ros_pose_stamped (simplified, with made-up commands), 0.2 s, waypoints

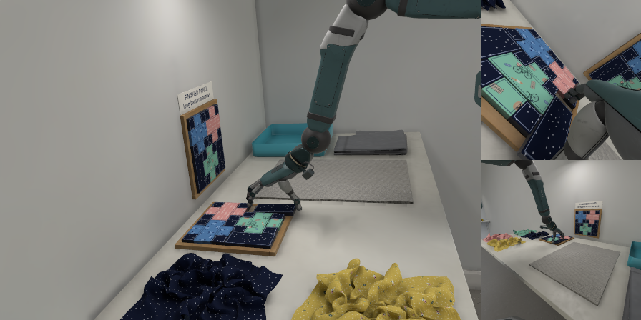R 607 -233 27, 4 -10 -99, 95 -31 7, 96, tips 15 -24 116, 21 117 117, 4 118 119. Base. Camera 685 837 518, 0 -95 -30, -99 3 -10
pose: {position: {x: 0.6074, y: -0.2330, z: 0.0269}, orientation: {x: 0.809, y: 0.585, z: -0.014, w: 0.055}}
gripper: {position: 0.0960}
thumb: {thumb_x: 0.0152, thumb_y: -0.0238, thumb_z: 0.1162}
index: {index_x: 0.0212, index_y: 0.1170, index_z: 0.1170}
middle: {middle_x: 0.0045, middle_y: 0.1179, middle_z: 0.1186}
base: {forward: 0.0000, left: 0.0000, turn_left: 0.000}

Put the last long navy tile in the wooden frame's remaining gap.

pose: {position: {x: 0.6106, y: -0.2340, z: 0.0310}, orientation: {x: 0.808, y: 0.583, z: 0.005, w: 0.082}}
thumb: {thumb_x: 0.0154, thumb_y: -0.0245, thumb_z: 0.1163}
middle: {middle_x: 0.0045, middle_y: 0.1177, middle_z: 0.1194}
